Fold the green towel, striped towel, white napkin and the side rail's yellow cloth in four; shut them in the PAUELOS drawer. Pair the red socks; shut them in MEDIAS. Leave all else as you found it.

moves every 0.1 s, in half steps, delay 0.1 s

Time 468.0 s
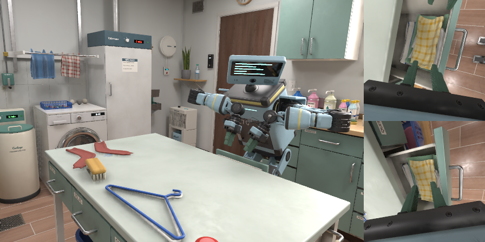C511 R569602608474592472571538559028e525542672 L590602582451587503571538559029e689553553

R500500500
hold
hold
hold
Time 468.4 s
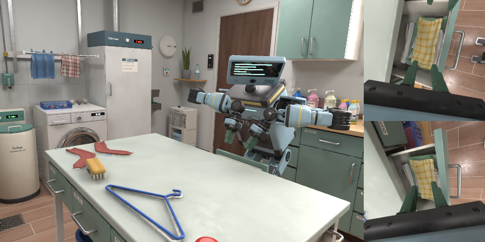C511 R569602608474592472571538559031e525542672 L590602582451587503571538559029e689553553

R492492507503500499519 L506504507502500496482
R485484517506502496500 L512506517503500493500
R475474530510502493500 L519510526505500489500
R470468541511502494500 L521514532505498485500
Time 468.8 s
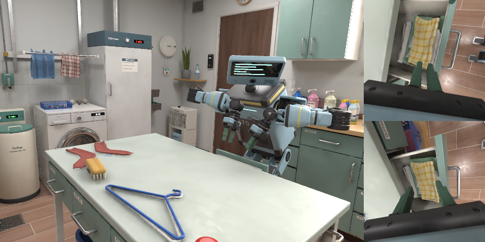C511 R566598611477594476573533560050e522541676 L593603585455589505573533560011e688553552

R467464547511502494500 L521516532506498483500
R469466548512502492500e477478540 L518518528507500485495
R469466548512500492500 L514520526505500489500
R471468548510500493500 L512522526502498492500
